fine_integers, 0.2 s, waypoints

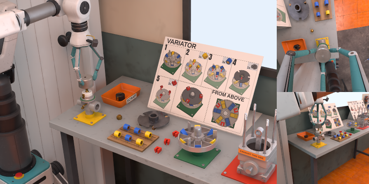R 493 81 175, 0 0 -100, -58 -82 0, 52, tips 0 -32 199, 28 17 199, -28 17 199. Camera 1702 -989 952, -58 66 -47, 77 64 -5
49303,8065,17465,29942,-9484,-54,5184,0,-3212,19859,2765,1650,19877,-2811,1659,19867

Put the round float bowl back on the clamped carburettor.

49335,8084,16422,29943,-9478,-61,3696,0,-1697,19506,746,409,19317,-927,552,19292
